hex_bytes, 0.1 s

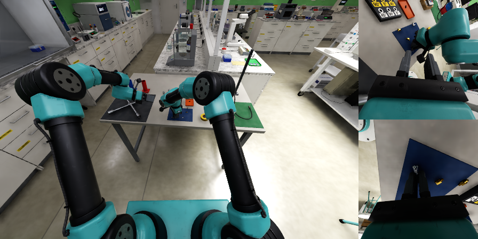R -24 646 630, 2 100 1, -45 0 89, 8. L -186 494 638, 87 45 21, 46 -57 -68, 32. Camera 1500, 0 74 68, 100 0 0

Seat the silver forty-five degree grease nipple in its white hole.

800800800800800800FEF800800800800800800A82
